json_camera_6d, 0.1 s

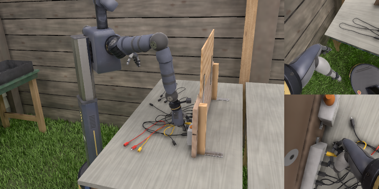R 271 176 1581, 63 37 68, -25 93 -28, 2, tips 17 34 106, 20 58 107, 7 45 62, -10 43 55, -22 42 50. L -75 -258 2305, -5 100 -4, -83 -7 -55, 96, tips 15 12 123, 21 -106 124, 4 -106 125, -13 -107 122, -28 -104 102. Base. Camera 828, -5 -92 -38
{"right": {"position": [0.271, 0.176, 1.581], "rotation": [0.732, -0.005, -0.682, -0.251, 0.928, -0.276], "gripper": 0.002, "thumb": [0.017, 0.034, 0.106], "index": [0.020, 0.058, 0.107], "middle": [0.007, 0.045, 0.062], "ring": [-0.010, 0.043, 0.055], "little": [-0.022, 0.042, 0.050]}, "left": {"position": [-0.075, -0.258, 2.305], "rotation": [0.554, -0.003, -0.832, -0.831, -0.066, -0.553], "gripper": 0.096, "thumb": [0.015, 0.012, 0.123], "index": [0.021, -0.106, 0.124], "middle": [0.004, -0.106, 0.125], "ring": [-0.013, -0.107, 0.122], "little": [-0.028, -0.104, 0.102]}, "base": [0.000, 0.000, 0.000]}

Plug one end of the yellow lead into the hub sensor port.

{"right": {"position": [0.278, 0.175, 1.579], "rotation": [0.731, -0.006, -0.682, -0.250, 0.928, -0.276], "gripper": 0.000, "thumb": [0.019, 0.045, 0.100], "index": [0.021, 0.048, 0.102], "middle": [0.007, 0.045, 0.061], "ring": [-0.010, 0.044, 0.055], "little": [-0.021, 0.042, 0.051]}, "left": {"position": [-0.075, -0.258, 2.305], "rotation": [0.554, -0.003, -0.832, -0.831, -0.066, -0.553], "gripper": 0.096, "thumb": [0.015, 0.012, 0.123], "index": [0.021, -0.106, 0.124], "middle": [0.004, -0.106, 0.125], "ring": [-0.013, -0.107, 0.122], "little": [-0.028, -0.104, 0.102]}, "base": [0.000, 0.000, 0.000]}
